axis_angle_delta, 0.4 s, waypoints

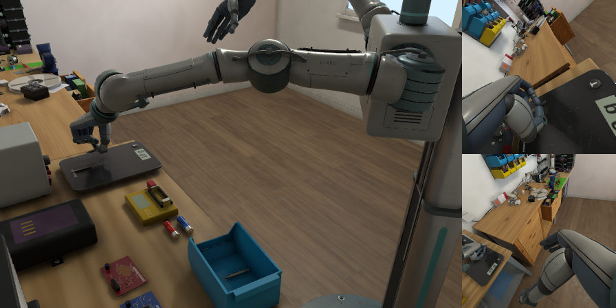R 534 -82 1162, 19 66 -73, 76 -57 -32, 93, tips 15 -10 122, 21 103 119, 4 105 123, -13 105 119, -28 101 98. L 790 225 915, 9 10 -99, -88 47 -3, 0, tips 18 -39 103, 20 -54 103, 7 -32 77, -8 -29 70, -17 -30 61. Camera 268 1044 1407, 18 -86 -48, -98 -20 0

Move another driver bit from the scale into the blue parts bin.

right position: 0.0 0.0 0.0
left position: 0.0 0.1 2.0; thumb: 0.0 -0.3 -0.2; index: 0.0 0.3 -0.2; middle: 0.0 0.0 -0.3; ring: 0.0 0.0 -0.4; little: 0.0 -0.1 -0.2
